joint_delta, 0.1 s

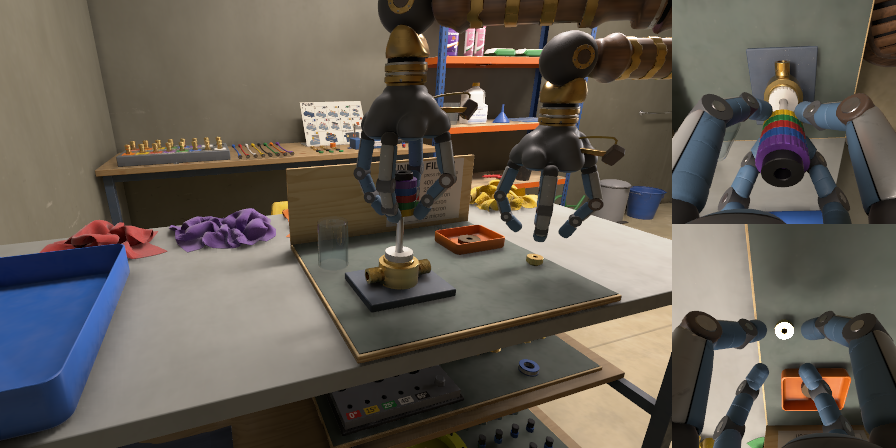R joints 58 72 -99 119 70 -90 31, 572 -232 92, -1 0 -100, 86 51 0, 59, tips 0 -39 179, 39 0 179, 0 39 179, -40 0 179. L joints -69 78 91 103 -78 -92 -5, 645 43 157, 0 0 -100, -87 -49 0, 41, tips 0 30 179, 31 0 179, 0 -31 179, -30 0 179. Torso joints 402. Camera 202 439 331, 80 -50 -33, -53 -85 -2

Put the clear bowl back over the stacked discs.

R500499499500499501500501t500500500i499500500r501500500 L499492516496513515502485t500494497i491499496m501511495r507498497 T501
